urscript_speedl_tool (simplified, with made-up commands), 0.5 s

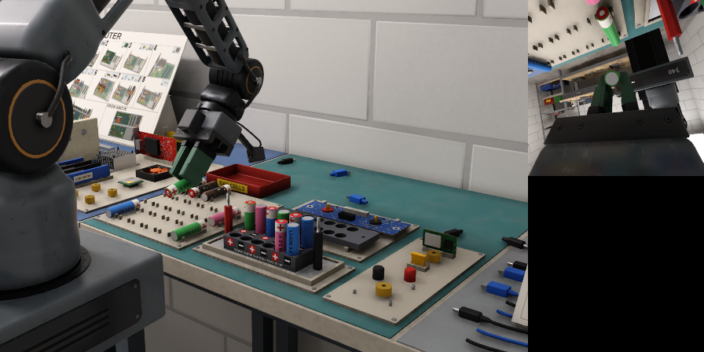R -126 307 1031, -42 75 -51, 68 -11 -73, 16. Base. Camera 1213, 0 29 96, 100 1 0

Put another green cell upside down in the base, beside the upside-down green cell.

speedl(in_tool([-0.009, 0.164, -0.023, 0.13, 1.18, 0.99]), a=5)
rq_move(255)
set_base([0.000, 0.000, 0.000])
